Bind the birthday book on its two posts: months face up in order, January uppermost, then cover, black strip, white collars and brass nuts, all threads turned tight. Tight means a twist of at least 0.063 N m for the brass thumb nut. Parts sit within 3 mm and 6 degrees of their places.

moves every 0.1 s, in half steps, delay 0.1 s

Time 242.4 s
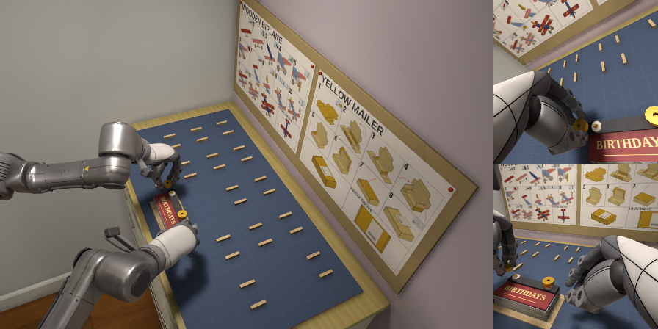C545 R471694383489577563586476544004t517540635i525560636m507560635r489543572e412681266 L458697426500600500436500424016t516467634i527435636m507435635r488454561e359677405

Lt501489497i498508497m500503499
Lt501491498m500502500
L504498494t501490498i498507498
L509496487t501490498
L513500482t501490497
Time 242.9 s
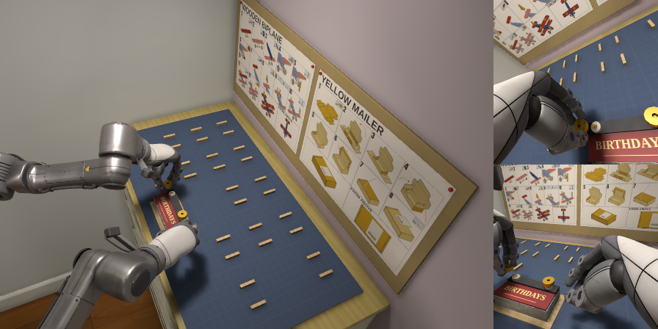C545 R471694383489577563586476544004t517540635i525560636m507560635r489543572e412681266 L459696424500600500436500423017t516467635i526434636m507434636r488454561e360677405

L513506482
L509508487
L503506492
L499506498
L497506499
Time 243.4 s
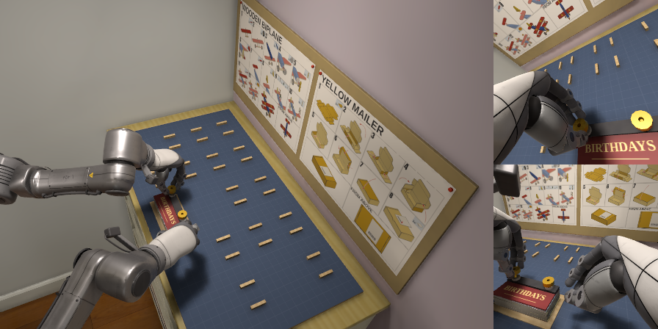C545 R471694383489577563586476544004t517540635i525560636m507560635r489543572e412681266 L461699422500600500436500424017t516467634i526434636m507434636r488454561e362678403

L499506498
L499506498
hold
hold
R495500507e504502504 L499502498500544500500t501487497i498508497m500503499
